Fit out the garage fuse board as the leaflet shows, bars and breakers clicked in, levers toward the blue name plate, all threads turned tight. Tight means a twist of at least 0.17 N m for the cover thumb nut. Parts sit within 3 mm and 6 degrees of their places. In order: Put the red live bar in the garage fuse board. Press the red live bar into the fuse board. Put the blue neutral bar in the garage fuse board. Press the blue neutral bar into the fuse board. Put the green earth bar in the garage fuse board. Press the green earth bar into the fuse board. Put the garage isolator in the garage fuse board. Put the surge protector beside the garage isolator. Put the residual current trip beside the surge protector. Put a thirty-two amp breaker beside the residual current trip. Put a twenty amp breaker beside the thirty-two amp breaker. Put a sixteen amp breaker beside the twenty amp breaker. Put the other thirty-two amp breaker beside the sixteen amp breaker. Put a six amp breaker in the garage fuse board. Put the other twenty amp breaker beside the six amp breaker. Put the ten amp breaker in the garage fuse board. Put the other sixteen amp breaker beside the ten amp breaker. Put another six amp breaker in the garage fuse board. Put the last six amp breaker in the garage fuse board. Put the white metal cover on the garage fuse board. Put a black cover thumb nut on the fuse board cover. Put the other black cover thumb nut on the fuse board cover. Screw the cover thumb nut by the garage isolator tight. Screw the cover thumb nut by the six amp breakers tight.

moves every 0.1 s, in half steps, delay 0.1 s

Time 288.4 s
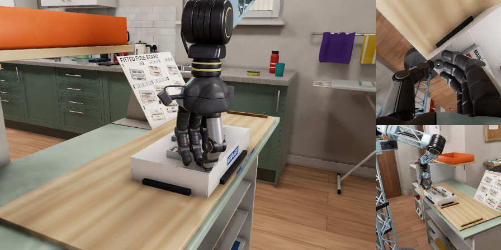C517 R511564404500600500468500595019t500478676i530516677m500520679r470516678e559450499

Rt500505499
hold
hold
R501496502500498500500t500503499m500496499
R498492501500494500500t500501500m500499500
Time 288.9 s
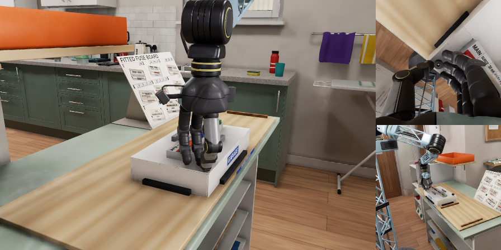C517 R511564403500600500471500596019t500478676i530516677m500520679r470516678e558450499

R498488501500476500500t500499500m500501500
R498486501502456499500i500501500r500501500e473458498
R500488500502430499500t500499500i500502500m500501500r500502500e460444492
R501496497499410498500i500502500m500502500r500503500e449432487
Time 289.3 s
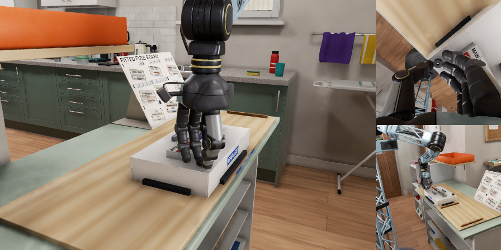C517 R511562404500600501452500588021t500477677i530517677m500521679r470516678e553442499

R499498498499400498500t500496499i500506500m500504499r500507500
R500498500499400498500t500497499m500503499e446426477
R500498500499400498500r500505500
R502500499499398498500e450434470
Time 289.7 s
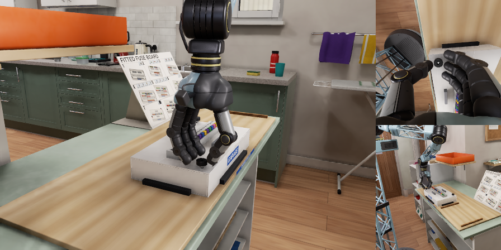C517 R511562404500600500407500537027t500474676i530522677m500524678r470522678e542427494

R499498498500398500500i500501500
R499500498500398500500e452438461
R498498501502398499500m500499500
R500498500501400497500e453436454
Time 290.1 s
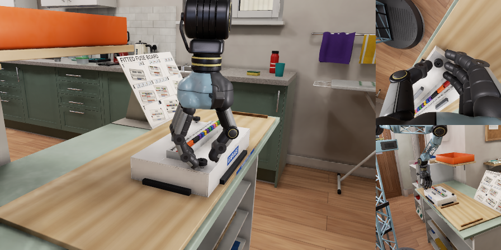C517 R511562404500600500406500467028t500474676i530523678m500525678r470524678e532414486

R500498500501400497500
R502500499501398497500
R500498500500396500500e454438437
R499498498499394498500e457442435
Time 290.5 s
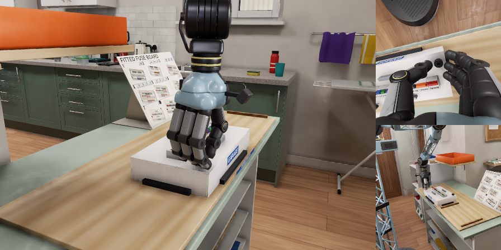C517 R511562404500600501450500413027t500474676i530523678m500524678r470524678e522402475

R500498500501392497500
R500500500502390499500
R501500497500386500500
R502498499502384499500e458448399
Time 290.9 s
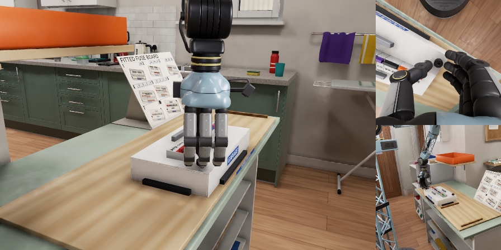C517 R511562404500600500523500403027t500474676i530523678m500524678r470524678e513390458

R500498500502384499500
R500500500502384499500
R500500500501384497500
R500498500501384497500
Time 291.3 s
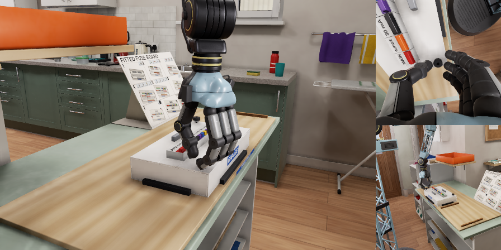C517 R511562404500600500587500451027t500474676i530524678m500524678r470524678e506382437

R498498501502384499500
R500500500500390500500
R501500502500412500500
R501500502502438499500e496496474
